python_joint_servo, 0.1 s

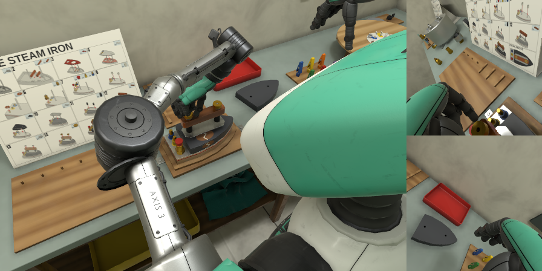R joints 109 101 -53 123 92 -96 32, 382 -416 303, 0 0 -100, 98 -20 0, 96, tips 15 -12 123, 21 106 124, 4 106 125, -13 107 122, -28 104 102. L joints 119 -5 -99 73 82 -116 136, 517 -51 152, 2 4 -100, -42 -90 -5, 18, tips 14 -24 124, 15 -68 125, 7 -45 63, -9 -41 56, -22 -42 51. Torso joints 172. Base. Camera 73 240 655, 53 -40 -75, -63 -78 -2
right.servo_j([1.899, 1.764, -0.929, 2.139, 1.604, -1.671, 0.566])
right.gripper.move(0.096)
right.move_thumb(0.015, -0.012, 0.123)
right.move_index(0.021, 0.106, 0.124)
right.move_middle(0.004, 0.106, 0.125)
right.move_ring(-0.013, 0.107, 0.122)
right.move_little(-0.028, 0.104, 0.102)
left.servo_j([2.075, -0.092, -1.719, 1.275, 1.429, -2.020, 2.377])
left.gripper.move(0.018)
left.move_thumb(0.014, -0.024, 0.124)
left.move_index(0.015, -0.068, 0.125)
left.move_middle(0.007, -0.045, 0.063)
left.move_ring(-0.009, -0.041, 0.056)
left.move_little(-0.022, -0.042, 0.051)
torso.move(0.172)
base.move(0.000, 0.000, 0.000)

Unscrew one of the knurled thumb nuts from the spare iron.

left.servo_j([2.077, -0.085, -1.719, 1.294, 1.418, -2.006, 2.355])
left.gripper.move(0.019)
left.move_index(0.015, -0.070, 0.125)
left.move_middle(0.006, -0.045, 0.069)
left.move_ring(-0.010, -0.042, 0.061)
left.move_little(-0.022, -0.041, 0.055)
